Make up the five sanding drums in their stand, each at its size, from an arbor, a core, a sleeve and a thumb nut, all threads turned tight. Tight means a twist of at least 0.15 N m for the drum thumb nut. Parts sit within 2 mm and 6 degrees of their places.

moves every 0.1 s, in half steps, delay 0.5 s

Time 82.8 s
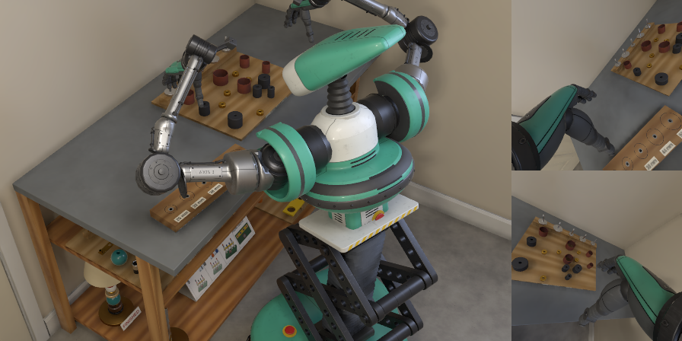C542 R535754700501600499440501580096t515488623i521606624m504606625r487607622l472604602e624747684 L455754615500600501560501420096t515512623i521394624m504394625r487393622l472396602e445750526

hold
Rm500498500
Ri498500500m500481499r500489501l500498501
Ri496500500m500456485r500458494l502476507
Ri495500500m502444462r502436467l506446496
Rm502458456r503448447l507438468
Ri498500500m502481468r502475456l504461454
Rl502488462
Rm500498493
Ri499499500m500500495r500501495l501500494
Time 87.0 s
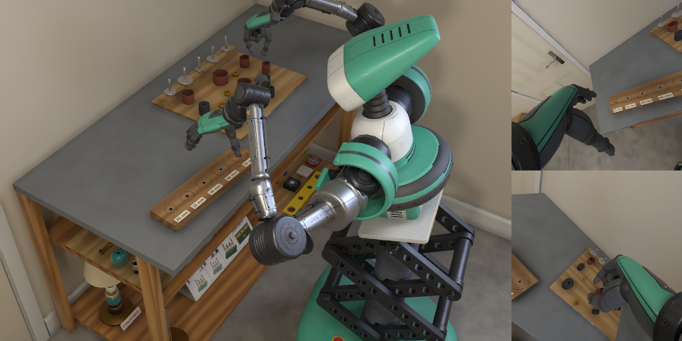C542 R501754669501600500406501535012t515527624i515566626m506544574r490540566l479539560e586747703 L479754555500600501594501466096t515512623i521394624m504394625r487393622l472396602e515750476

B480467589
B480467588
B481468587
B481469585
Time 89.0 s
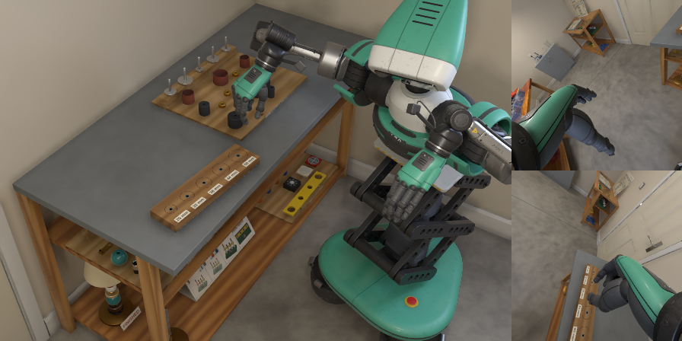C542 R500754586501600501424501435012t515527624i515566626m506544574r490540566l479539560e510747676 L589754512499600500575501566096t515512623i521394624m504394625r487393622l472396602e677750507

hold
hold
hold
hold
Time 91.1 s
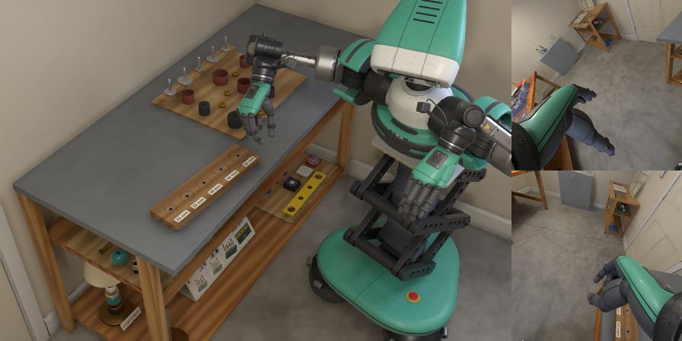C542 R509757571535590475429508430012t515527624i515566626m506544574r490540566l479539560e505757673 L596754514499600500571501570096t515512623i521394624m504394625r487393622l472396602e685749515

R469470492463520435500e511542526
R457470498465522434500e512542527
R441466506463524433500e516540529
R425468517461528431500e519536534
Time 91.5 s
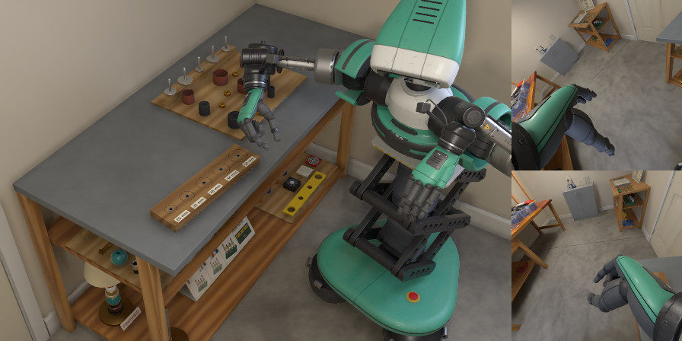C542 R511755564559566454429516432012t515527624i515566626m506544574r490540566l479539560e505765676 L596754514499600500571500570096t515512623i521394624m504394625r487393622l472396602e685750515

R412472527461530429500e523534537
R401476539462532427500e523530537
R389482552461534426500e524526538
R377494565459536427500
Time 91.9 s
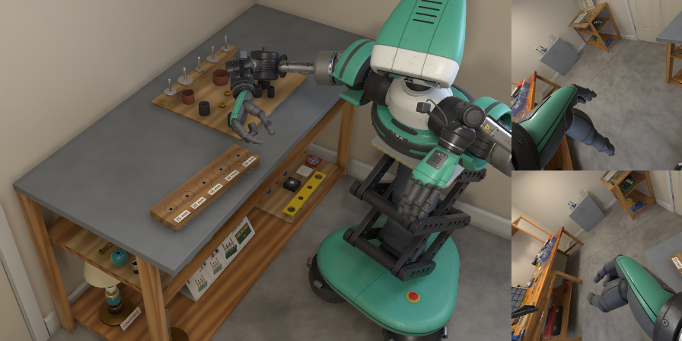C542 R506748562572521433431532435012t515527624i515566626m506544574r490540566l479539560e508774681 L596754514499600500571500570096t515512623i521394624m504394625r487393622l472396602e685750515

R370502578460538430500
R368512591459540432500
R371522603457540433500
R375534614457542438500
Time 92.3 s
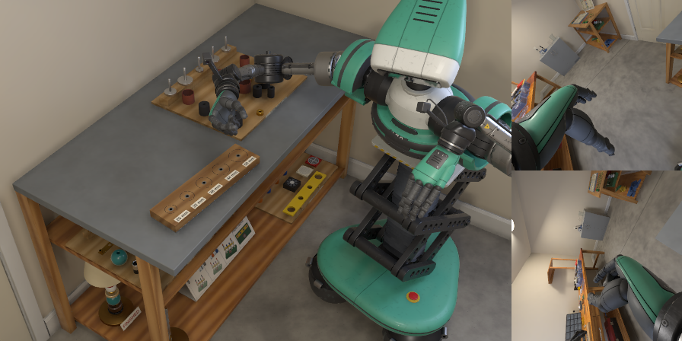C542 R488739566553468421437548439012t515527624i515566626m506544574r490540566l479539560e512780688 L596754514499600500571501570096t515512623i521394624m504394625r487393622l472396602e685750515

R381542623457544441500
R390548630456546442500
R398550641453548445500
R401548663445552444500e520486530
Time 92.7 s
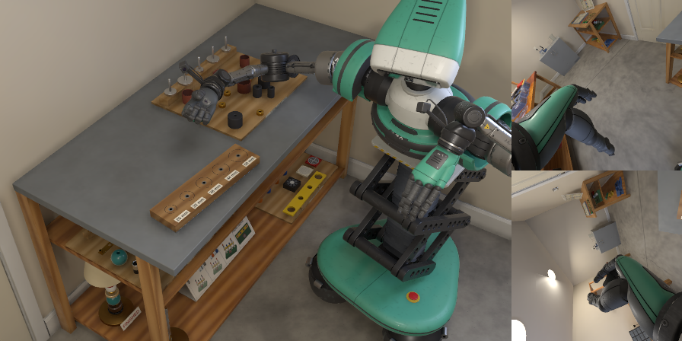C542 R460738582506431428449560438012t515527624i515566626m506544574r490540566l479539560e517784696 L596754514499600500571500570096t515512623i521394624m504394625r487393622l472396602e685750515

R397534702424556441500e517478528
R403518727404558441500e512474524
R424510730391558446500e507474518
R451516713389554452500e506482512
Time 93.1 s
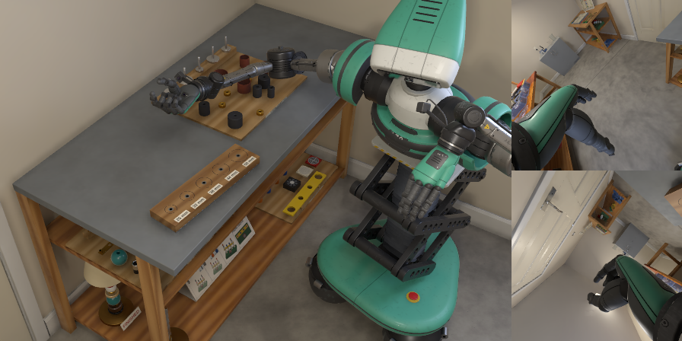C542 R433745607455422458455561434012t515527624i515566626m506544574r490540566l479539560e522784704 L596754514499600500571500570096t515512623i521394624m504394625r487393622l472396602e685750515

R476522689388550459500e506480512
R495532664392548464500e503478510
R510538634395546467500e504482508
R520536607399542472500e504482508
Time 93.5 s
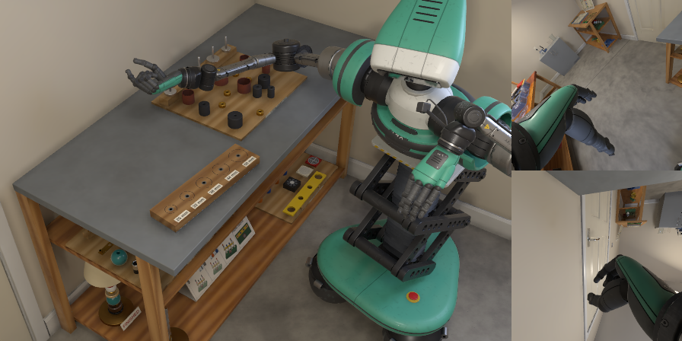C542 R411753649420442518451544425012t515527624i515566626m506544574r490540566l479539560e526781709 L596754514499600500571501570096t515512623i521394624m504394625r487393622l472396602e685750515

R529536584403540473500e504480508
R535534561409538475500e502480507
R536528542415536477500e501478506
R535526526424536475500e498474503
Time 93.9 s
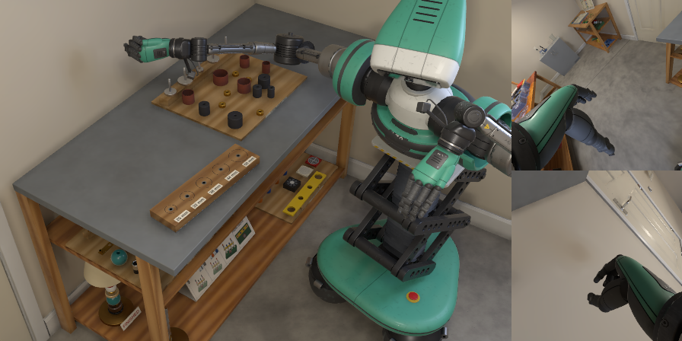C542 R404760690428504569431502428012t515527624i515566626m506544574r490540566l479539560e528777712 L596754514499600500571500570096t515512623i521394624m504394625r487393622l472396602e685750515

R534522515434534475500e496472502
R529518504444530478500e497478500
R524514498456528482500e494482498
R519512494465524484500e492482497
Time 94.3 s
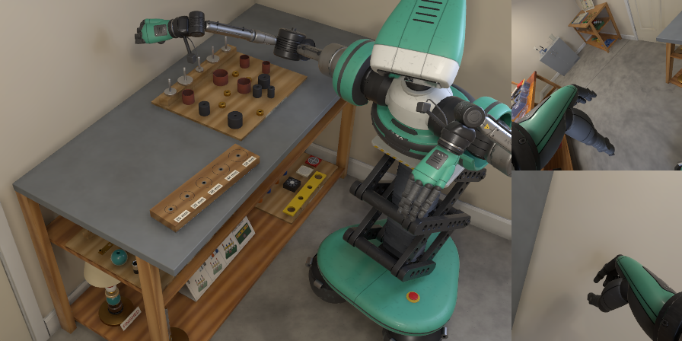C542 R410770708455564562412478459012t515527624i515566626m506544574r490540566l479539560e528773714 L596754514499600500571500570096t515512623i521394624m504394625r487393622l472396602e685750515

R515510494470520483500e494482495
R513506492475518486500e492484497
R513506492480516487500e495488496
R510504493484512491500
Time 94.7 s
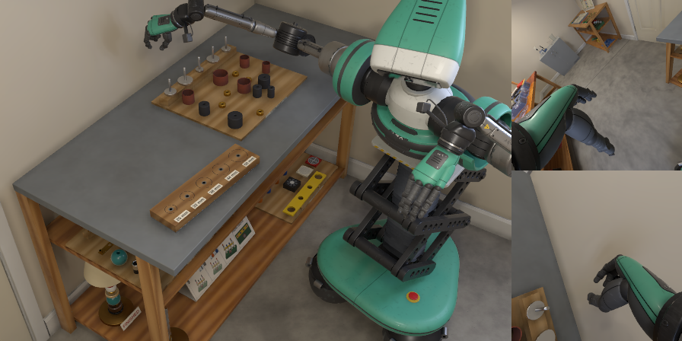C542 R418776711479593530402481492012t515527624i515566626m506544574r490540566l479539560e528768714 L596754514500600500571500570096t515512623i521394624m504394625r487393622l472396602e685750515

R506502495488508493500
R505502496491506496500
hold
hold
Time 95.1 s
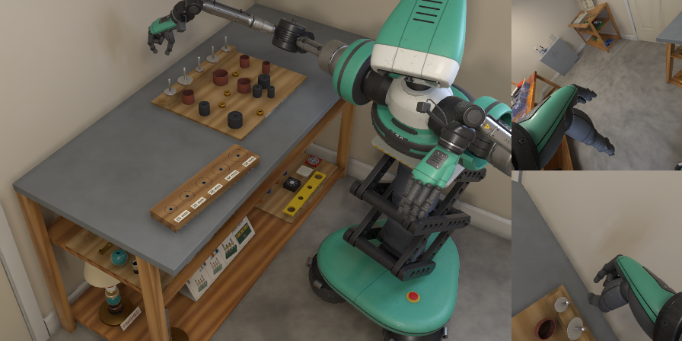C542 R422779709494599510401493511012t515527624i515566626m506544574r490540566l479539560e527765713 L596754514499600500571501570096t515512623i521394624m504394625r487393622l472396602e685750515

hold
R502506504t500502500i500498500
R507518508500500497500t501507498i501493498m500500499r500500499l500500499
R510550513t500503499i500497499r501500500l501500500
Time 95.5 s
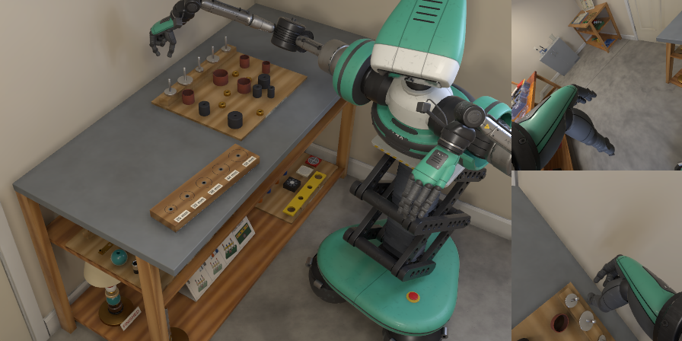C542 R424780707499600501402499518012t515527624i515566626m506544574r490540566l479539560e527764713 L596754514499600500571500570096t515512623i521394624m504394625r487393622l472396602e685750515

R509578514t500500501i500501500m499500500r500500501
R508580513t500497501m500500501r500500501l500500501e526520522
R505558506e518506516
R503530502e510504507
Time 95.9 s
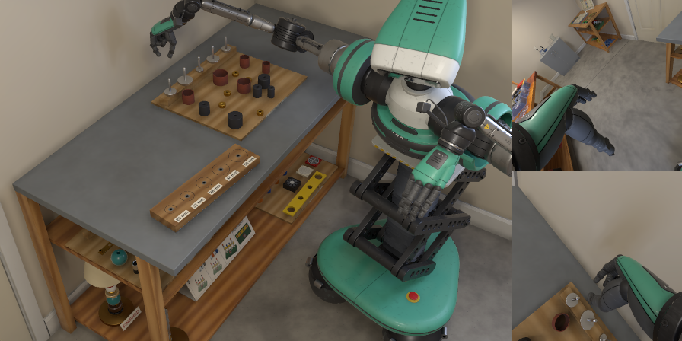C542 R424781707500600500402500518011t515528624i515565626m506544574r490540566l479539560e527764713 L596754514499600500571500570096t515512623i521394624m504394625r487393622l472396602e685750515

hold
hold
hold
hold
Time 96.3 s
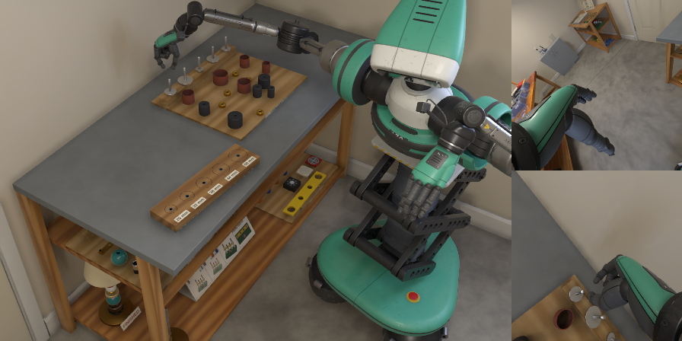C542 R426795710501600500402501518009t515530624i516564625m506544574r490540566l479539560e531768716 L596754514500600500571500570096t515512623i521394624m504394625r487393622l472396602e685750515

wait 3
R498516499
R497532500503500500500
R499542502
R499540502502500501500
R500538500
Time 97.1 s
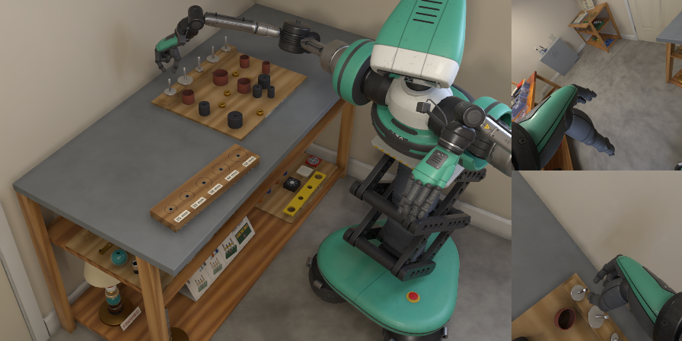C542 R426797710501600500402501518010t515529624i515564625m506544575r490540566l478539560e532769717 L596754514499600500571500570096t515512623i521394624m504394625r487393622l472396602e685750515

R500532500
R500520500
hold
hold
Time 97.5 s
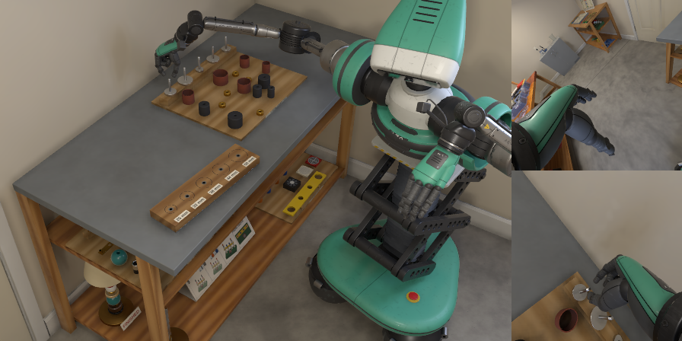C542 R426803710501600501402501518010t515529624i515564625m506544575r490540566l478539560e532769718 L596754514499600500571500570096t515512623i521394624m504394625r487393622l472396602e685750515

R502498501
Rt500503500i500498500
Rt500505500i500496500
hold
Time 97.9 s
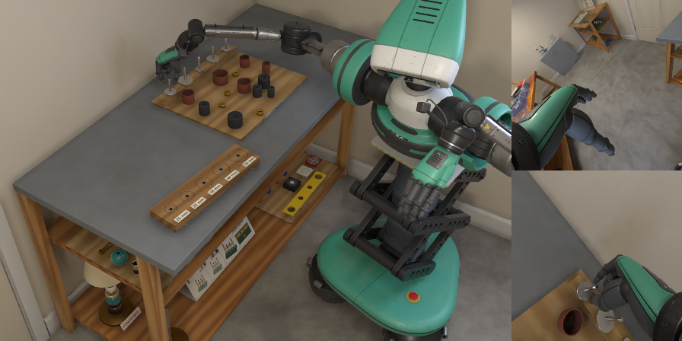C542 R426809710501600501402500518010t515529624i515564625m506544575r490540566l478539560e533770718 L596754514499600500571500570096t515512623i521394624m504394625r487393622l472396602e685750515

Rt500504500i500496500
Rt500504500i501496500
Rt500504500i501496500
Rt500504500i501496500
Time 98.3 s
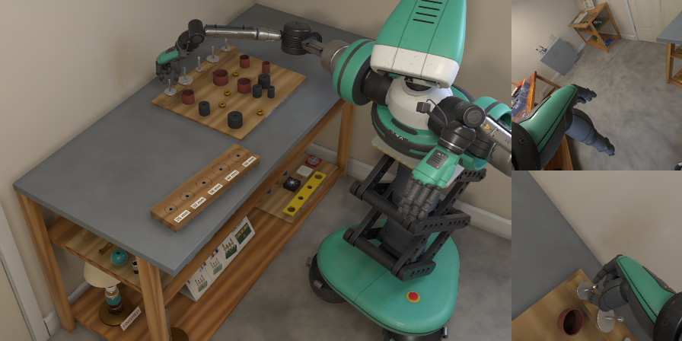C542 R426809710501600501402500518009t515529624i515564625m506544575r490540566l478539560e534770718 L596754514499600500571500570096t515512623i521394624m504394625r487393622l472396602e685750515

Rt500504500i500496500
Rt500501499i500499499
Rt500505498i500495498m500500498r500500498l501500499
R502500501t501510496i502491496m500500497r500500497l501500497
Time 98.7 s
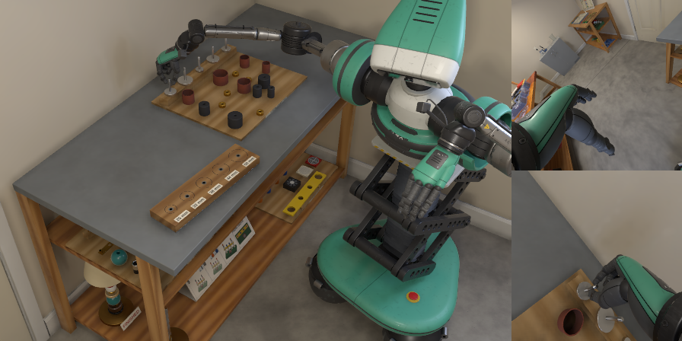C542 R426809710501600501402500518002t515535624i516559625m506544575r490540566l478539560e534770718 L596754514499600500571500570096t515512623i521394624m504394625r487393622l472396602e685750515

hold
Rm500500497r500500497l501500497
Ri501492497m500500497r500500497l501500497
R500494500m500500497
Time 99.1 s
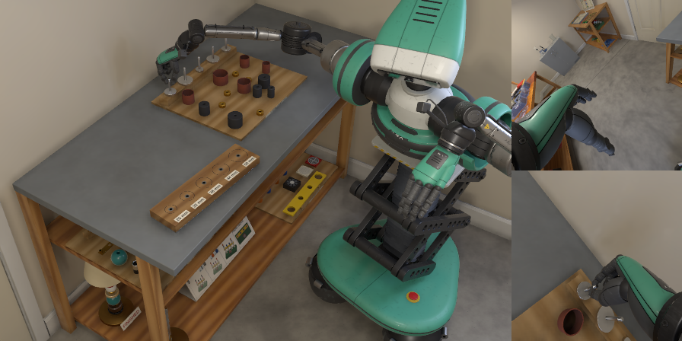C542 R426809710501600501402500518000t515537625i516557626m506544575r490540566l478539560e534770718 L596754514499600500571500570096t515512623i521394624m504394625r487393622l472396602e685750515

R500480500m500500497r500500497l500500498
R501462496m500500497r500500497l500500498
R507452480500496500500
R513450465500492500500m500500497r500501497l500501498
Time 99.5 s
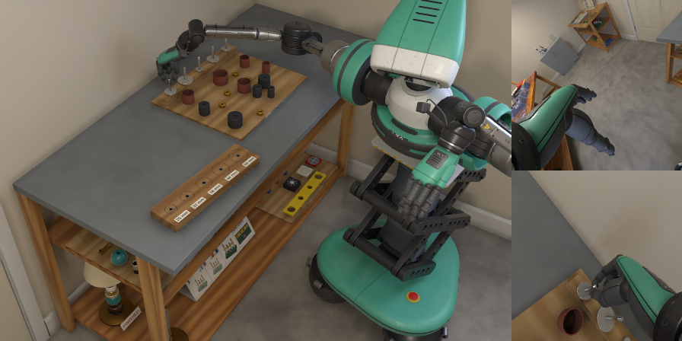C542 R426809710501600501402500518000t515538624i517556625m506544572r490540563l479539557e534771718 L596754514499600500571500570096t515512623i521394624m504394625r487393622l472396602e685750515

R513462462500490500500
R511476468500492500500
R507488480m500501498r499501499l500501499
R503494492498498499500
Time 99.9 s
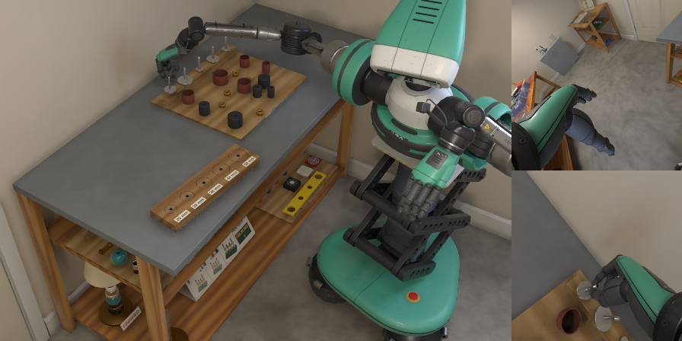C542 R426806710501600501402500518000t515538624i517556625m506544568r490540560l479539554e533770718 L596754514500600500571500570096t515512623i521394624m504394625r487393622l472396602e685750515

hold
Rm500500499r500502499l500501499
R501500496
R509500474500494500500
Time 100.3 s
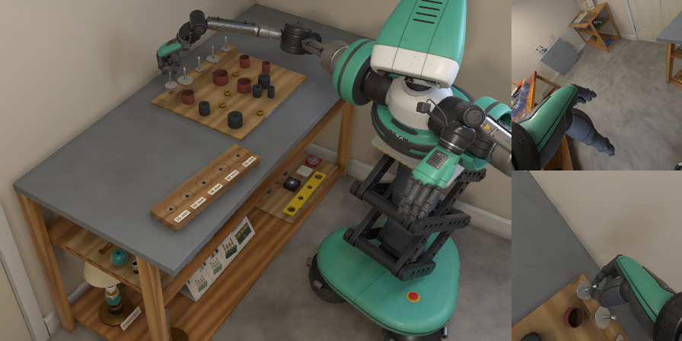C542 R428798703500600501401500513000t515538624i517556625m507544565r491541557l479540552e533770718 L596754514499600500571500570096t515512623i521394624m504394625r487393622l472396602e685750515

R518500446499486502500e510500507
R528498419499480502500e510500507
R534498403499476502500e506502505
R535498396499476502500e502502501
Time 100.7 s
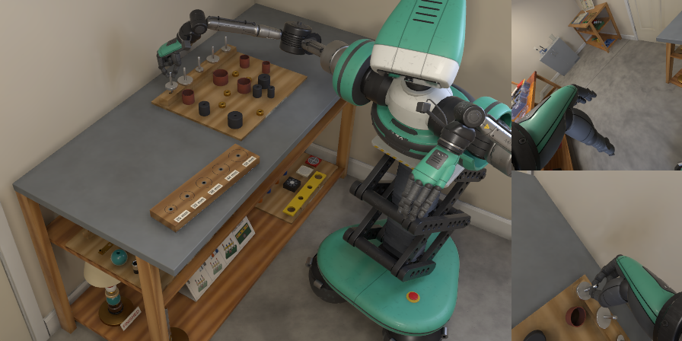C542 R429797702501600501401501512000t515538624i517556625m507545563r490542556l478541551e533770718 L596754514499600500571500570096t515512623i521394624m504394625r487393622l472396602e685750515

R533498395499474502500e497500498
R534498393498474499500e494496495
R536498395498474499500e488490493
R538496396497474500500
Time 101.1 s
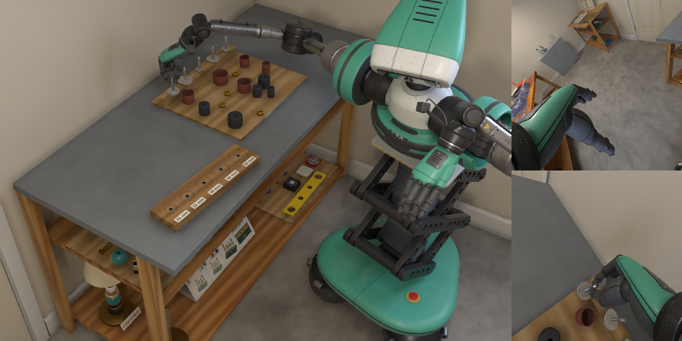C542 R432798692500600501400500503000t515538624i517556625m507545563r490543556l478542551e535770719 L596754514499600500571501570096t515512623i521394624m504394625r487393622l472396602e685750515

R536500395499474502500t502508497
R533496395499476502500
R535498396499476502500
R536498397497474500500
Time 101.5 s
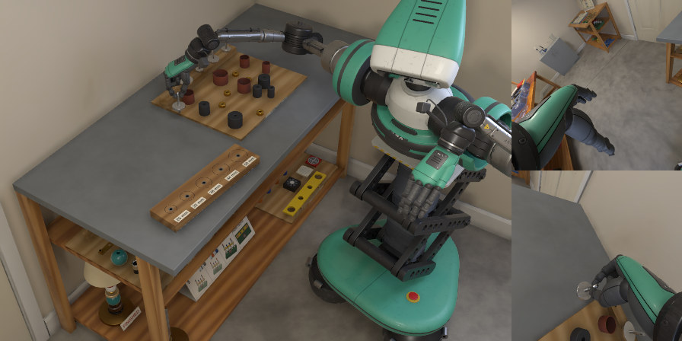C542 R439798671499600500401499485000t515538624i517556625m507545563r490543556l478542551e534770719 L596754514500600500571500570096t515512623i521394624m504394625r487393622l472396602e685750515

R536498395497474500500
R534498393499474502500
R535498396499476502500
R535498396499474502500
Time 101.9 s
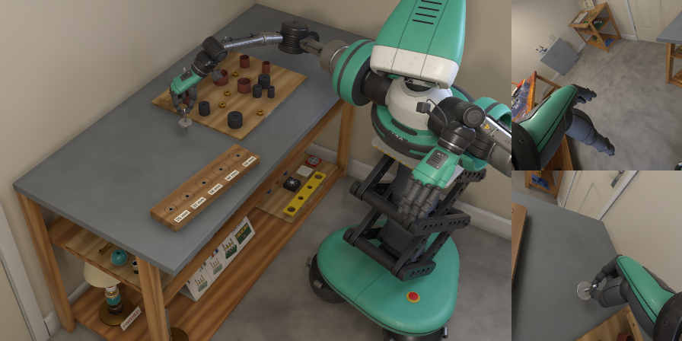C542 R447798649499600500405498468000t515538624i517556625m507545563r490543556l478542551e530768716 L596754514499600500571500570096t515512623i521394624m504394625r487393622l472396602e685750515

R536498397499474502500
R533498402499476502500
R529502414499480502500
R521514438499486502500
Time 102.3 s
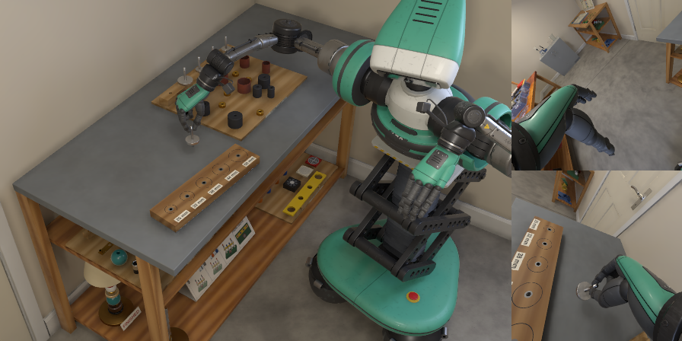C542 R454798627498600498413498451000t515538623i517556625m507545563r490543556l478542551e524764710 L596754514499600500571501570096t515512623i521394624m504394625r487393622l472396602e685750515

R513524465497492500500
R505520486
R502508497
hold
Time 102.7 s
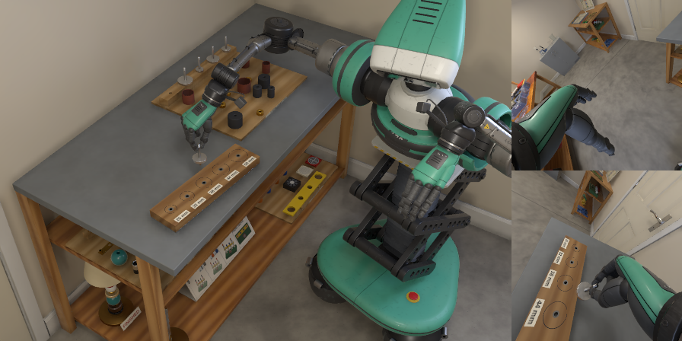C542 R462798606498600498423497436000t515538623i517556625m507545563r490543556l478542551e517758701 L596754514500600500571500570096t515512623i521394624m504394625r487393622l472396602e685750515

hold
hold
hold
hold
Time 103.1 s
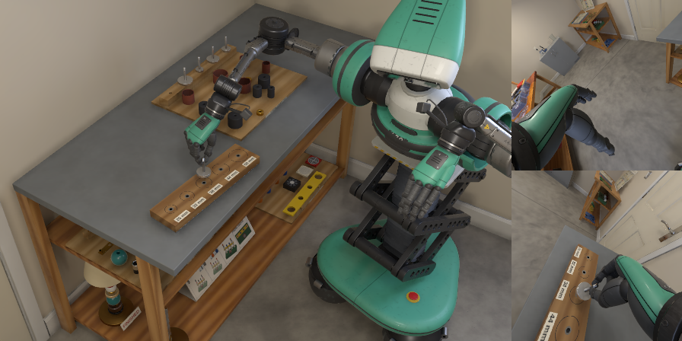C542 R465802597498600497428496431000t515538623i517556625m507545563r490543556l478542551e514756696 L596754514500600500571500570096t515512623i521394624m504394625r487393622l472396602e685750515

R499504502502498501500
R498510503503498502500
R498514503
R499514502503498500500
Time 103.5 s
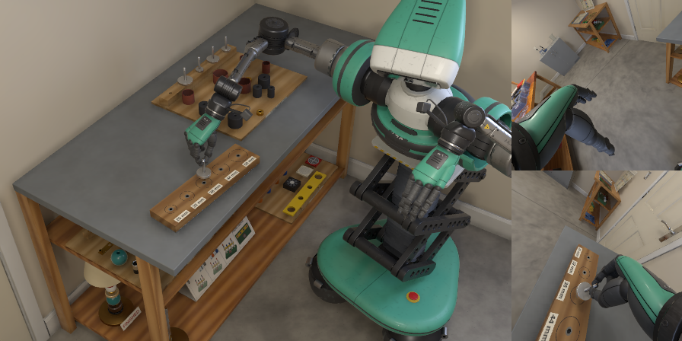C542 R465802597497600497427496431000t515538623i517556625m507545563r490543556l478542551e514756696 L596754514499600500571500570096t515512623i521394624m504394625r487393622l472396602e685750515

R499514502
R500512500
R500510500t503508498
R500508500
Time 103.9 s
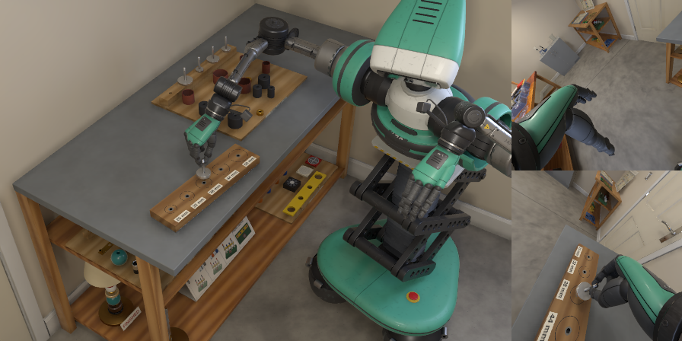C542 R465803598497600498428496431000t515538623i517556625m507545563r490543556l478542551e514756696 L596754514499600500571500570096t515512623i521394624m504394625r487393622l472396602e685750515

R500506500
hold
hold
hold
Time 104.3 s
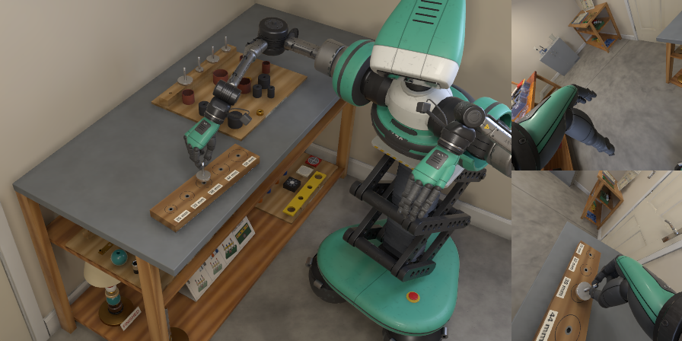C542 R464806598497600499429497430000t515538623i517556625m507545563r490543556l478542551e514756696 L596754514499600500571500570096t515512623i521394624m504394625r487393622l472396602e685750515

hold
hold
hold
R502506501
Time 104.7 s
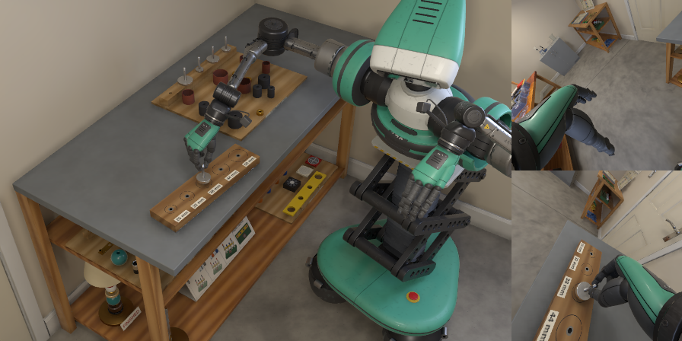C542 R464808598497600499429497430000t517538624i517556625m507545563r490543556l478542551e513756696 L596754514499600500571500570096t515512623i521394624m504394625r487393622l472396602e685750515

R502514501
R502520501
R500518500t500509497
Re498494499
R500502500
hold
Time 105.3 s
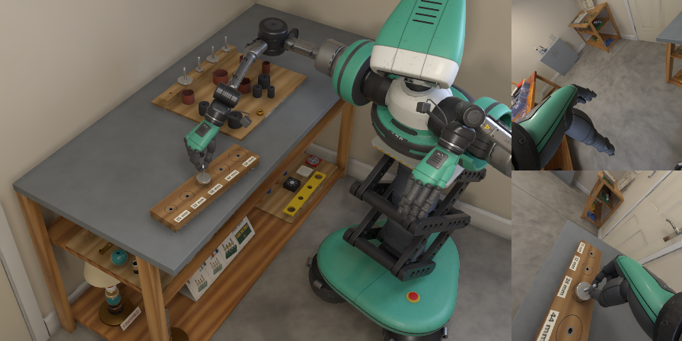C542 R465808598497600499429497430000t517538624i517556625m507545563r490543556l478542551e513756696 L596754514499600500571500570096t515512623i521394624m504394625r487393622l472396602e685750515

hold
Rt501506498i500494498
Rt500502499i500498499
Rt500499500i500501500
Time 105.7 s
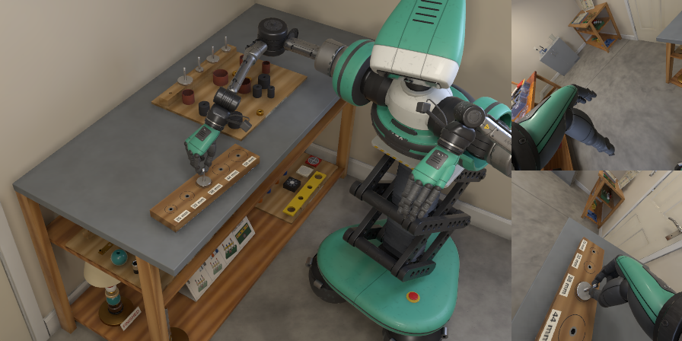C542 R464811598497600499429497430000t516538624i517556625m507545563r490543556l478542551e513757696 L596754514499600500571500570096t515512623i521394624m504394625r487393622l472396602e685750515

R502496501t500499500
Rt500498500i500502500
R500492500t500498500i500502500
R500472503t500494500i499506500m500500502r500499501l500499501
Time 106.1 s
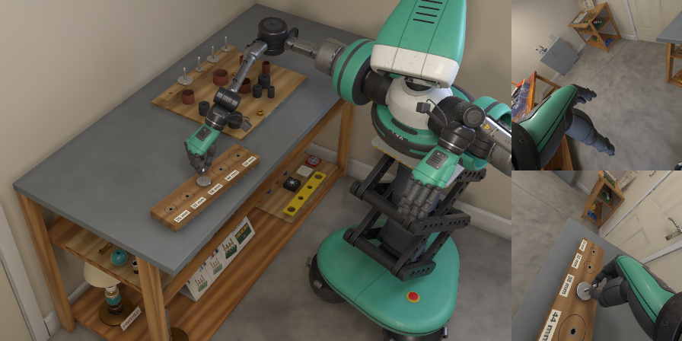C542 R465811598497600499429497430000t516538624i516556625m507545563r490543556l478542551e513756696 L596754514500600500571500570096t515512623i521394624m504394625r487393622l472396602e685750515

R500452510t500493500i499506500m500500504r500499502
R501446543500504500500m500499504r500498506l501498505
R500454577500506500500i499503500m500499507r500499504l501499504
R498472603500508500500l501498504
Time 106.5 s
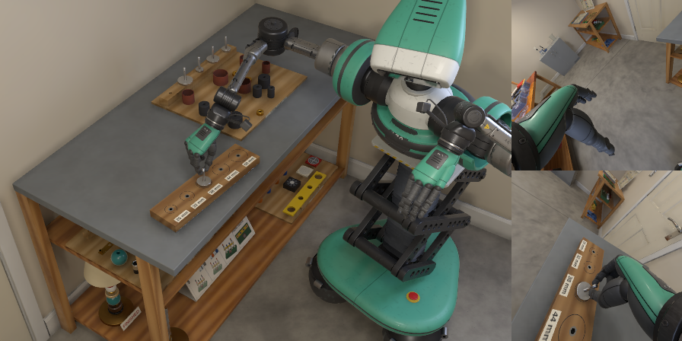C542 R465811598497600499429497430001t515536624i517558625m507545563r490543556l478542551e514756696 L596754514499600500571500570096t515512623i521394624m504394625r487393622l472396602e685750515

R498486613501508498500m500501504r500498503l500499505
R497496618501508498500m500500502r500498503
R497496618501508498500m500500502r500499503
R497496618501510498500r500500502
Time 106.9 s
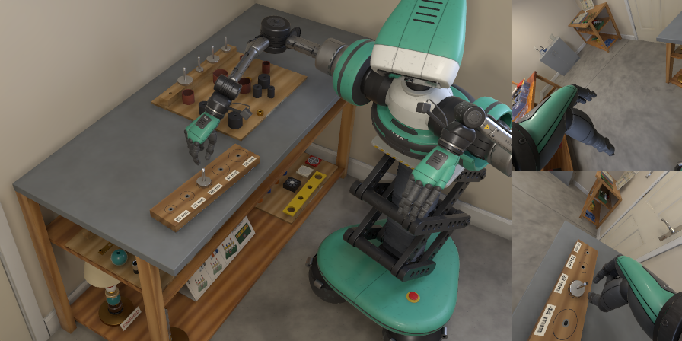C542 R464802603497600499427497431010t515529624i516564625m507544567r490541560l478540554e515756699 L596754513499600500571500570096t515512623i521394624m504394625r487393622l472396602e685750515

R497496618501510498500m499500502e561544538
R497496618501508498500r500501502e559538531
R496496619502508497500
R497494618501508498500
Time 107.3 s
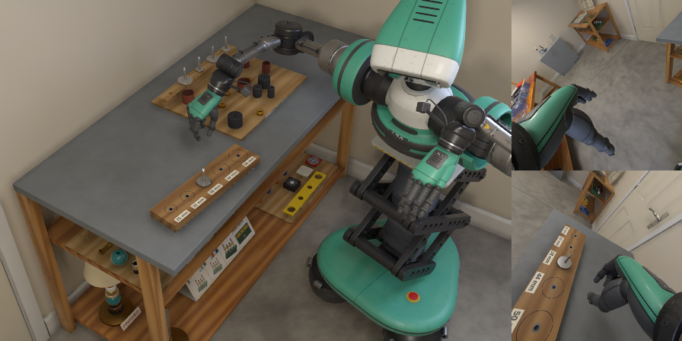C542 R464799626496600499424497435011t515529624i515566625m507544572r490539563l478539559e526767712 L596754514499600500571500570096t515512623i521394624m504394625r487393622l472396602e685750515

R497496618501510498500
R497496618501510498500
R496496616501508498500
R497496615501508498500
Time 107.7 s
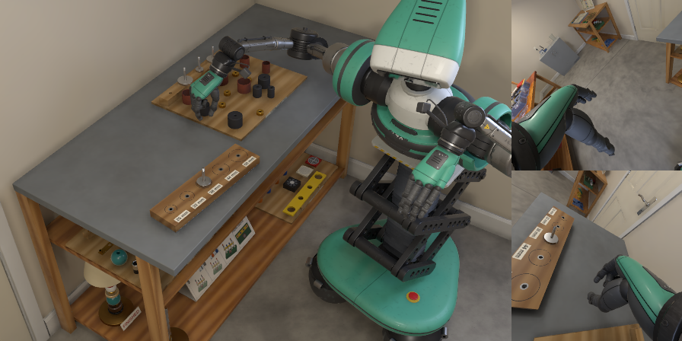C542 R463798650497600499420497440011t515528624i515566625m506544574r490540565l478539560e539777721 L596754514499600500571500570096t515512623i521394624m504394625r487393622l472396602e685750515

R498494616501508498500e522504507
R498494616501510498500
R497496618501510498500
R496496616501508498500
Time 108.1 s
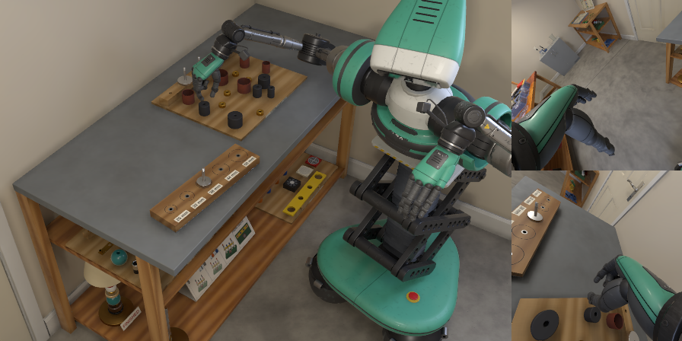C542 R462797675498600499416498446011t515528624i515566625m506544574r490540566l478539560e549784724 L596754514499600500571500570096t515512623i521394624m504394625r487393622l472396602e685750515

R497496615501508498500
R497494615501510498500
R497494615503510500500
R497494615503508500500
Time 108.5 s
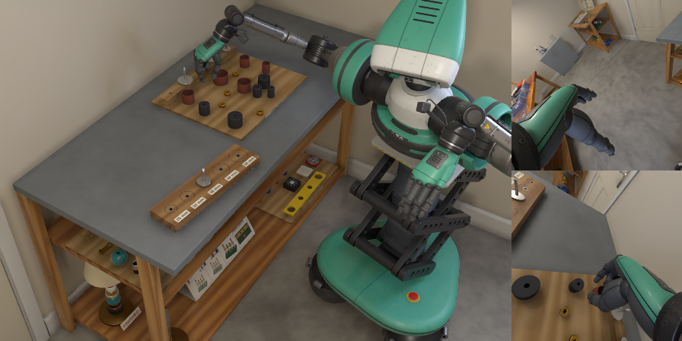C542 R461796699499600500413499451011t515528624i515566625m506544574r490540566l478539560e555787725 L596754514499600500571501570096t515512623i521394624m504394625r487393622l472396602e685750515

R497494615503508500500e480468503
R496494616501510498500e473456502
R496496616503510500500
R496502612503508500500
